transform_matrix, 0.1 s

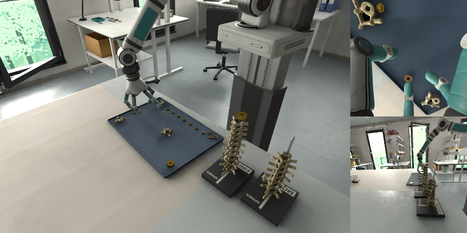R 608 -114 44, -13 8 -99, 99 9 -12, 63, tips 0 -40 142, 113 -36 129, 23 32 142, -23 32 142, -108 -35 133. Base. Camera 974 721 626, -45 -68 -59, -83 56 -2
matrix: -0.083 0.988 -0.129 0.608 0.993 0.094 0.076 -0.114 0.087 -0.121 -0.989 0.044; gripper: 0.063; thumb: 0.000 -0.040 0.142; index: 0.113 -0.036 0.129; middle: 0.023 0.032 0.142; ring: -0.023 0.032 0.142; little: -0.108 -0.035 0.133
base: 0.000 0.000 0.000

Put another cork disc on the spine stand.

matrix: -0.150 0.984 -0.099 0.616 0.986 0.156 0.060 -0.118 0.075 -0.089 -0.993 0.046; gripper: 0.045; thumb: 0.000 -0.029 0.132; middle: 0.017 0.024 0.132; ring: -0.017 0.023 0.133; little: -0.113 -0.037 0.129
